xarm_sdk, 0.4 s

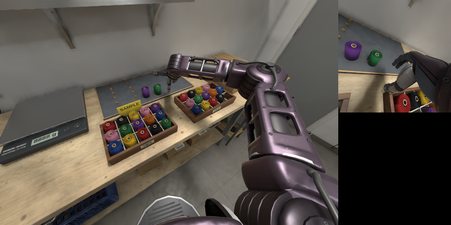R 634 -163 110, 12 7 -99, 95 -28 10, 54, tips 12 6 105, 20 72 105, 5 73 106, -9 34 55, -18 33 50. Base. Camera 128 -24 461, 66 -18 -73, -27 -96 0
arm.set_servo_cartesian([634.3, -163.2, 109.6, 174.5, -6.0, 74.2])
arm.set_gripper_position(566)
arm.move_thumb(12.3, 6.2, 104.6)
arm.move_index(19.9, 72.1, 105.4)
arm.move_middle(5.5, 72.9, 105.7)
arm.move_ring(-8.6, 34.1, 55.3)
arm.move_little(-18.2, 32.8, 49.6)
base.move(0.0, 0.0, 0.0)

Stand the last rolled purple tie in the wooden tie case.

arm.set_servo_cartesian([683.4, -81.0, 109.7, 174.4, -2.2, 78.2])
arm.set_gripper_position(567)
arm.move_thumb(12.3, 5.9, 104.5)
arm.move_index(19.8, 72.2, 105.4)
arm.move_middle(5.4, 73.2, 105.7)
arm.move_ring(-8.7, 34.1, 55.2)
arm.move_little(-17.8, 32.9, 49.1)
base.move(-0.1, 0.1, 0.0)
